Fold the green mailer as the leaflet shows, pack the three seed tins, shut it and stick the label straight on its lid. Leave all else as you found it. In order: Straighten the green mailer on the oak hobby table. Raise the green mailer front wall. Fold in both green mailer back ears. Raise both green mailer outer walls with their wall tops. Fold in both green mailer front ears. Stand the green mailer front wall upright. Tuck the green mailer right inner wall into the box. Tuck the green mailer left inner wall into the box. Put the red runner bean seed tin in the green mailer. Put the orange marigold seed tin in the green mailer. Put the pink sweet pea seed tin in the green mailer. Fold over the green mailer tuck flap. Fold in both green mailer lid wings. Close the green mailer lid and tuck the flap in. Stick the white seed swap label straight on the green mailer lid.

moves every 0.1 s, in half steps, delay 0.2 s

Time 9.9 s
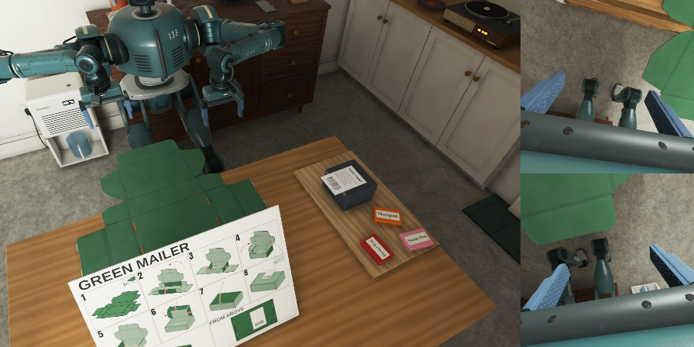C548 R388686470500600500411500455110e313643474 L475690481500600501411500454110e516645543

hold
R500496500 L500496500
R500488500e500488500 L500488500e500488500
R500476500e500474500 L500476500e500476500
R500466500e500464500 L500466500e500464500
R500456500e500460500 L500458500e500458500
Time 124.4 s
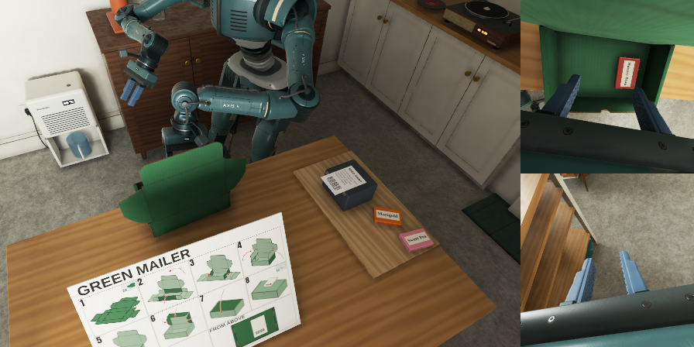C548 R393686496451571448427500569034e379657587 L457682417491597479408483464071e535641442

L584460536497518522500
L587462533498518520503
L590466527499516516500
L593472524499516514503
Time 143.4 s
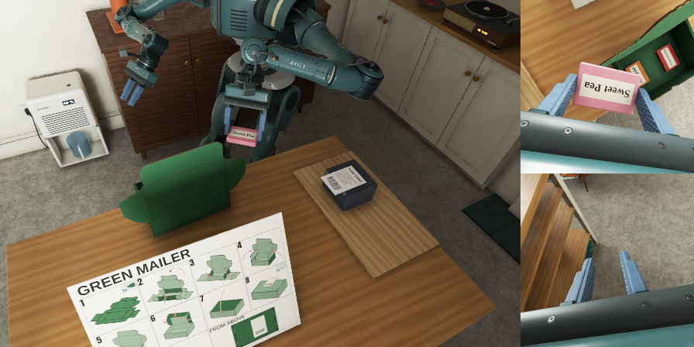C548 R393686496451571448427500569034e379657587 L491659427490591461403500525079e571628452

L404542488500538502500
L417560475500544500500
L430572465500548500500
L437578460500550502500
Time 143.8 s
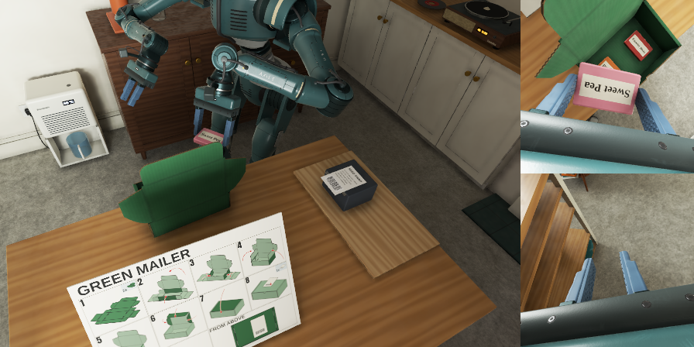C548 R393686496451571449427500569034e379657587 L470666427481592465413500549079e553638445

L441580459500550502500
L443582459498550502500
L449576461498546502500
L468548475500530502500
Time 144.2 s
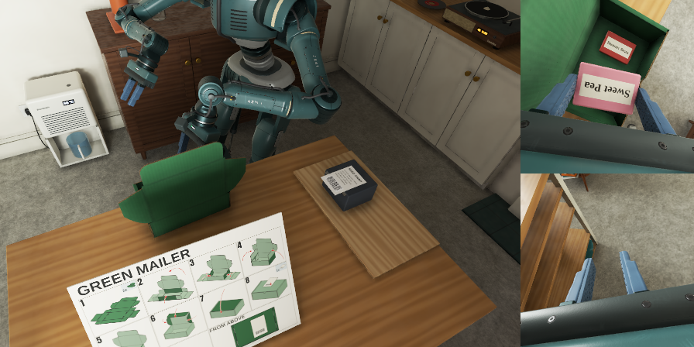C548 R393686496451571448427500569034e379657587 L456683419469592475436500577079e546644445

hold
L502502498
hold
hold
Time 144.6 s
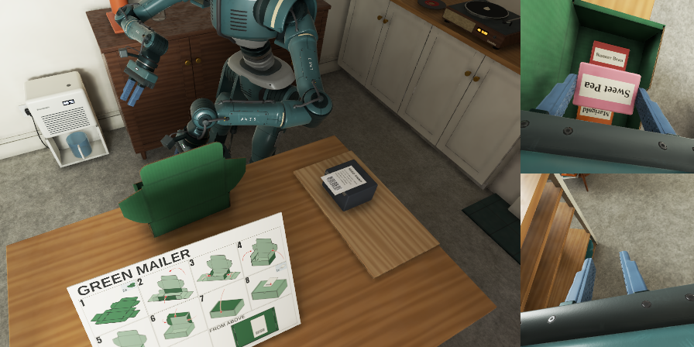C548 R393686496451571448427500569034e379657587 L450691415464591480451499587079e541648446

hold
L502540502
L501578504
L500590502
L500578500
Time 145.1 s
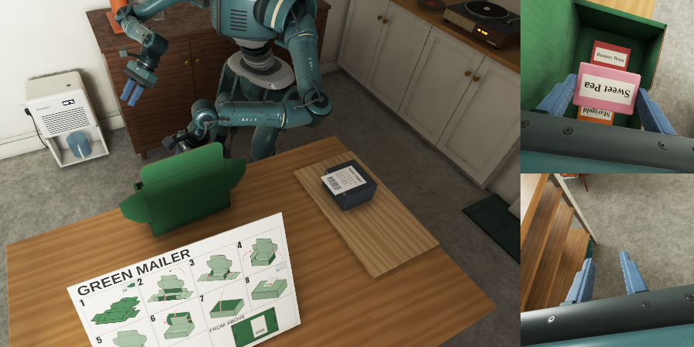C548 R393686496451571448427500569034e379657587 L450694415464591480451500587079e542649446

L500560500
L500542500
L500532500
L500528500500500498510
